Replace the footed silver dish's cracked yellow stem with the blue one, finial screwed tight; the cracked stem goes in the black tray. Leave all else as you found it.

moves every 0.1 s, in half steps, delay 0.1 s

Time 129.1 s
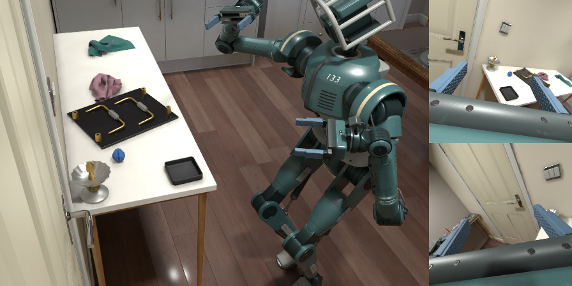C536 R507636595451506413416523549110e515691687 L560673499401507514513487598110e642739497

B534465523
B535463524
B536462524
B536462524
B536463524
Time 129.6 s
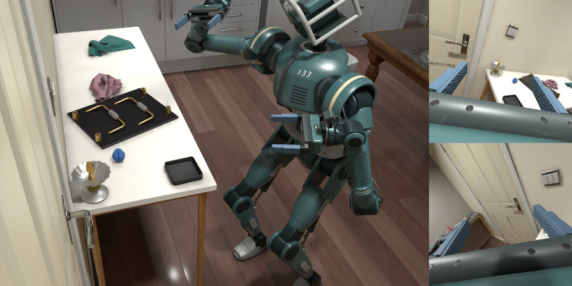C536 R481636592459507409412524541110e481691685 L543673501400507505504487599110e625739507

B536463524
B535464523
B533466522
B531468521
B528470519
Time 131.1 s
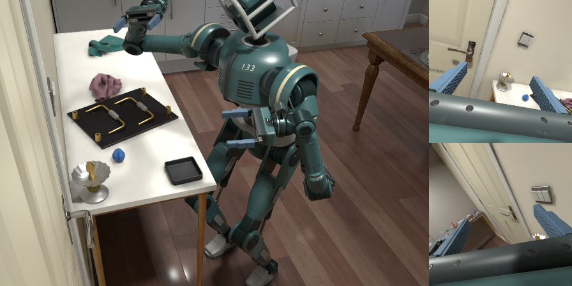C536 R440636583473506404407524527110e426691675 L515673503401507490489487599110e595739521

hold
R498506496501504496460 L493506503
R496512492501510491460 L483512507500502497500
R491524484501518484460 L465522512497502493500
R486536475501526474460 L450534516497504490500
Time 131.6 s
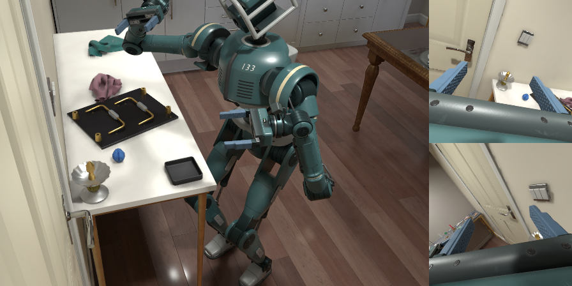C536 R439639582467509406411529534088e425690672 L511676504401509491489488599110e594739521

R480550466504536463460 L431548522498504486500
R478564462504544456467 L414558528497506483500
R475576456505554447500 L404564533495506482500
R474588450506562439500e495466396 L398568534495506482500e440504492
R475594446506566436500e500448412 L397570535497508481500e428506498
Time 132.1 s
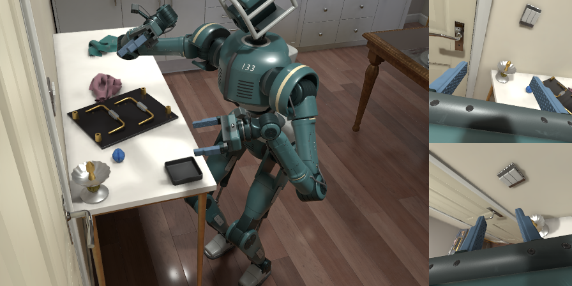C536 R433657570440534428453558566046e422685650 L488691511403524495493493599110e585739518

R476596447506566436500e507444427 L396572537495508479500e423506502
R478598448507566434500e511450432 L396572537495508479500
R482598449505566433500e516454435 L397572535495506479500
R485596448505568433500e518462439 L401568533497506481500
R488596448505568433500e521466442 L408562531495506482500
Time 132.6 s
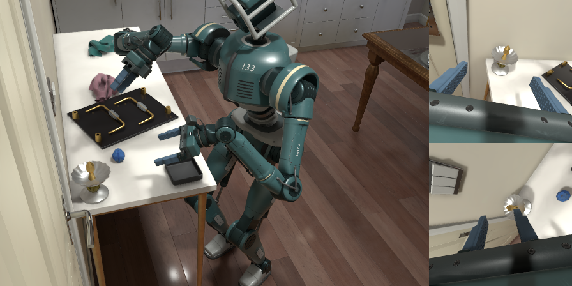C536 R427683556441575471537557573046e426672632 L460710521409541500499498600110e564740520

R492594445507566434500e523470446 L424552525496506485500
R495588445505562437500e526478442 L440540519498504489500
R497576449501556442500e523502446 L459526513499502492500
R496566453501550450500 L477516508
R499554460501540460500 L489508505
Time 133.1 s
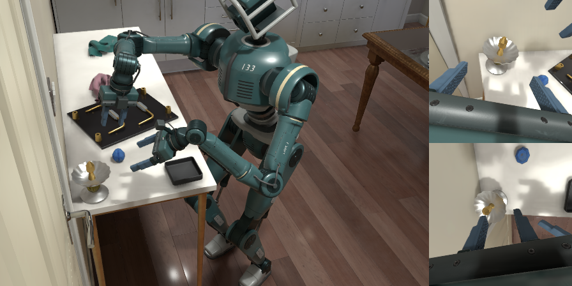C536 R425705542482598498591518537046e433670616 L446720525413550502502500600110e553739523

R500542468500530468500
R499528480500522478500
R499516487499514487500
R500506493499506494500
hold
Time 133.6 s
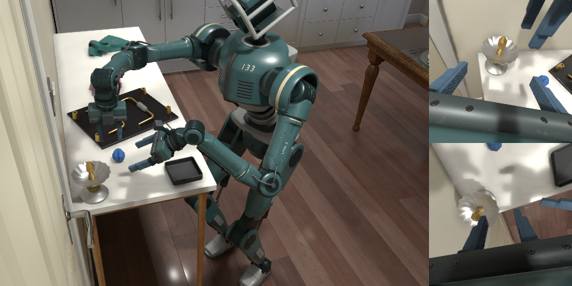C536 R425712537500600500598500520046e436674609 L445721526413550502502500600110e552739523

hold
L496510499
L490522500
L480540501
L470558501
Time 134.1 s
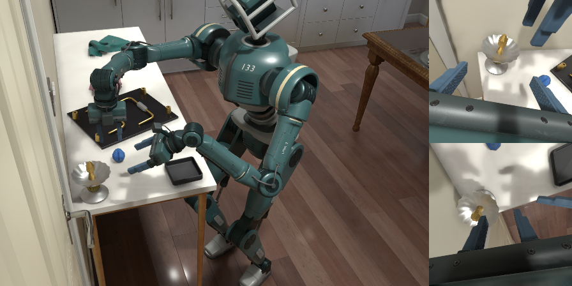C536 R425712537500600500598500520046e436674609 L443725526413550502502500600110e553740524

L463578501
L457592502
L453596501
L447594502
L434582503
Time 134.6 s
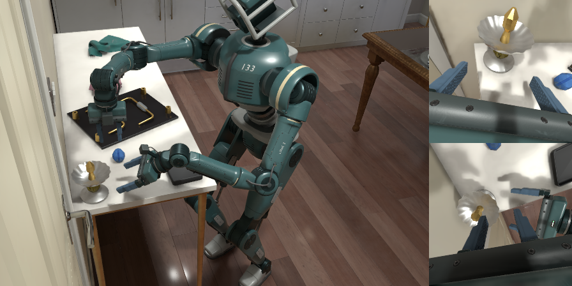C536 R425712537500600500598500520046e436674609 L431749526413550502502500600110e550743531

L421566501
L416544502
L421524501
L437514502
L456512501
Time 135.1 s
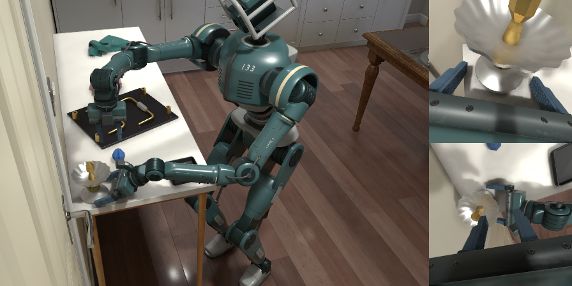C536 R425712537500600500598500520046e436674609 L411761527413550502502500600110e533736536

L471512499
L481512499
hold
L494510501500500500460
L494512501498500499460
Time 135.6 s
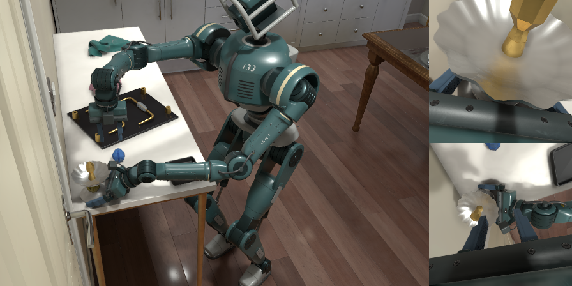C536 R426712537500600500598500520046e436674609 L408762526413549502502500600109e529734537

L496512499500500497460
L495512497500498497460
L496512495500498497490
L498512496500500497490
L498512496498500499490
hold
R498502499
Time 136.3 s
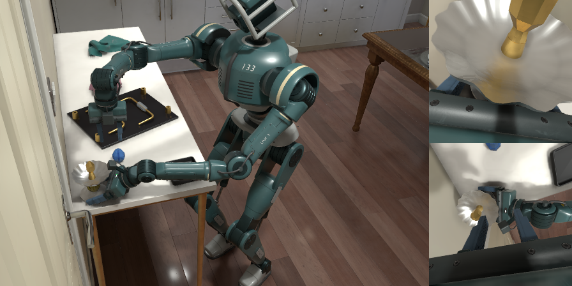C536 R426712537500600500598500520046e436674609 L407762527413549502502500600094e529733537

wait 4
L503506500
L510502502500500497500
L525502513
L543502523
L551502528
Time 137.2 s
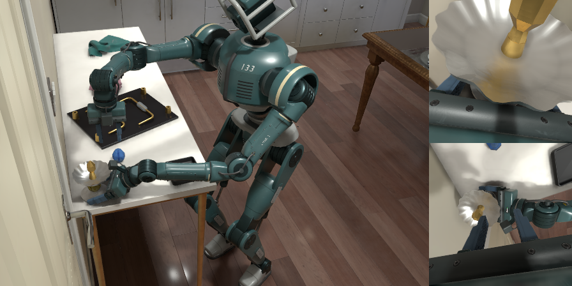C536 R425712537500600500598500520046e436674609 L410762528413549502502500600094e534738537

R500500500 L551502528
R500508500 L548502529
R500518500 L543502525
R500534500 L532506520
R500550500 L519508511
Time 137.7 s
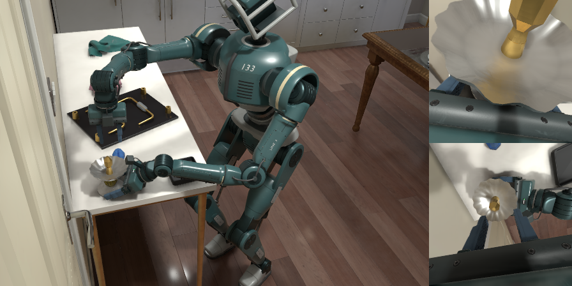C536 R425714537500600500598500520046e436676610 L422762535413550502502500600094e544745539

R500558500 L509510504
R500560500
R500556500
R500552500
R500546500
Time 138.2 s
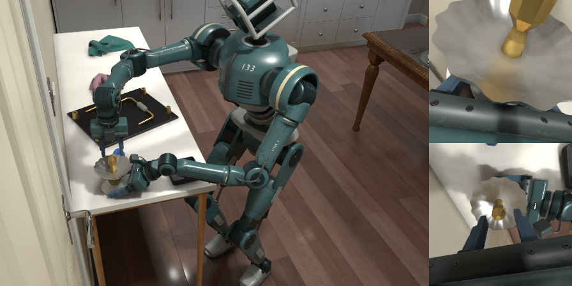C536 R425729537500600500598500520046e435683611 L423762536413549502502500600094e545746539

R500544500
R500534500
R500522500
R500510500
R500504500
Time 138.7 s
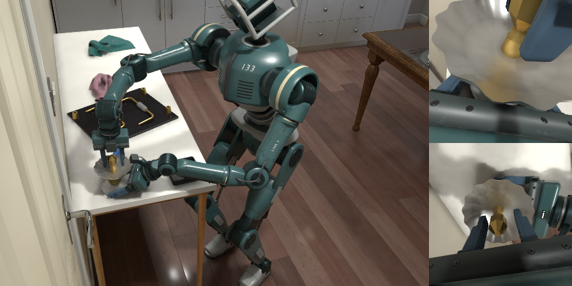C536 R425738537500600500598500520046e435687611 L423762536413549502502500600094e545746539

hold
hold
R497500498
R493500495500498500460
R493500495500500500460
R497500498500500500460
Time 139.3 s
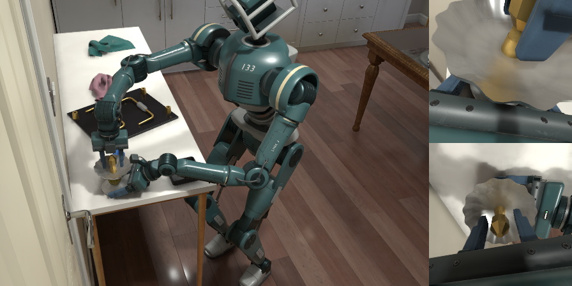C536 R424739537500600500598500520036e435687611 L423762536413549502502500600094e545746539

R500500500500500500464
hold
hold
R498500499500492500500
R498500499500456500500
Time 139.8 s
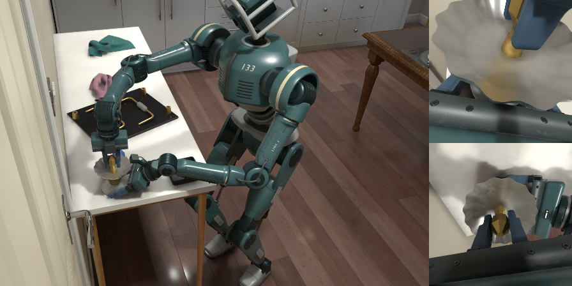C536 R424739537500600500597500522027e435687610 L423762536413549502502500600094e545746539

R498500499500416500500
R498500499500394500500
R498500499500386500500
R498500499501386498500
R498500499501386498500
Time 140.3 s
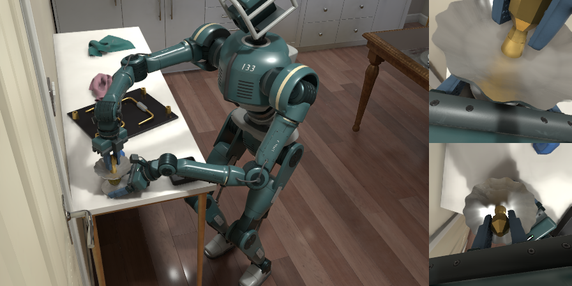C536 R425739537500600500542500591027e435686611 L423762536413549502502500600094e545746539

R498500499501386498500 L504510501500500497500
R497500498501386498500
R497500498501386498500
R497500498501386498500
R497500498501386498500
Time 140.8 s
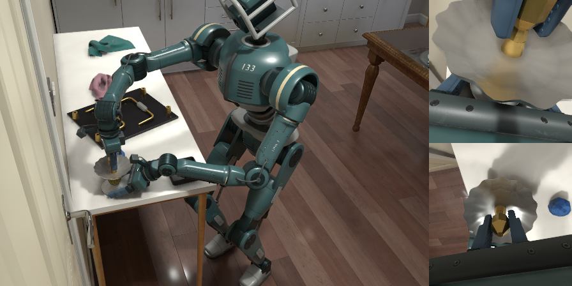C536 R424739537500600500443500582027e435685611 L423762536413549502502500600094e545746539

R498500496500386500500
R498500496500386500500
R498500496500384500500
R498500496500384500500
R500500497500386500500
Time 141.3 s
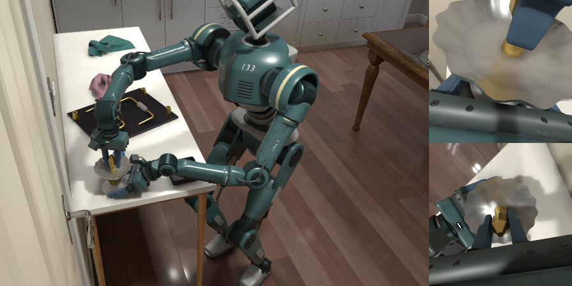C536 R424738537500600499400500492027e435685611 L423762536413549502502500600094e545746539

R501500496502386501500
R501500496502386501500
R501500496502386501500
R501500496500386500500
R501500496500384500500
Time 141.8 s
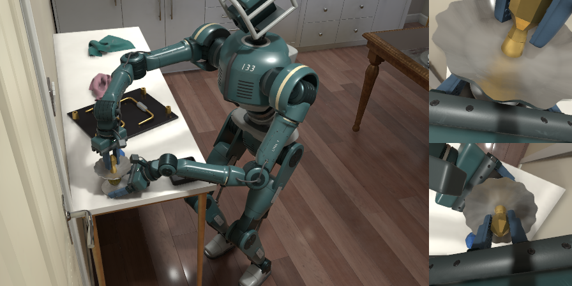C536 R424738537500600500456500410027e435684611 L423762536413549502502500600094e546746539

R502500497500384500500
R502500497500386500500
R502500497500386500500
R501500498500386500500
R501500498500386500500
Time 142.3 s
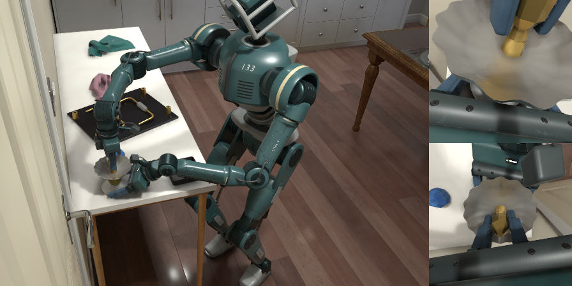C536 R424738537500600499556500417027e435684611 L423762536413549502502500600094e546746539

R501500498500388500500
R500500500500398500513
R500500500500436500500
R500500500502474501500
hold
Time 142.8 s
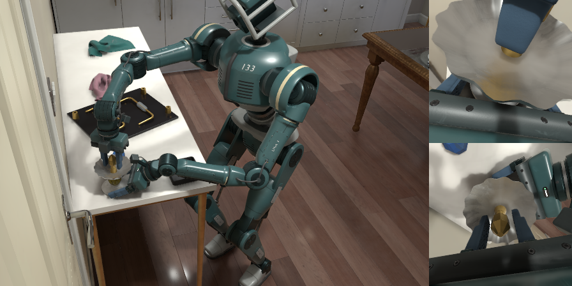C536 R424738536500600500597500474040e435683611 L423762536413549502502500600094e546746539

hold
hold
R499502502500546500500
R500502500500592500500
R500500500500612500500
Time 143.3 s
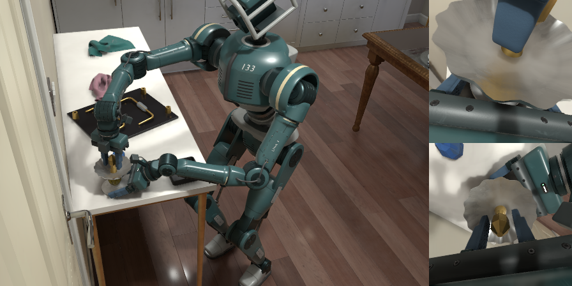C536 R424738537500600500583500445040e435683611 L423762536413549502502500600094e546746540

R500500500500612500500
R498500499500612500500
R498500499500614500500
R500500500499614502500
R500500500499612502500
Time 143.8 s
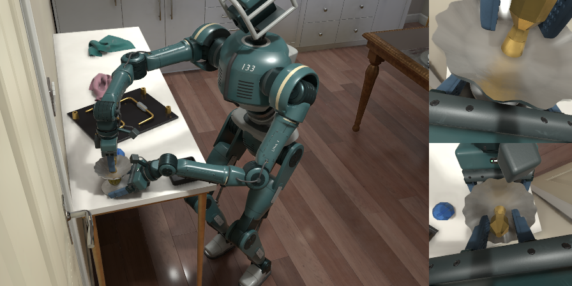C536 R424738537500600500494500400040e435684611 L423762536413549502502500600094e545746540

R500500500500612500500
R500500500500614500500
R500500500500614500500
R500500500500612500500
R500502500500612500500
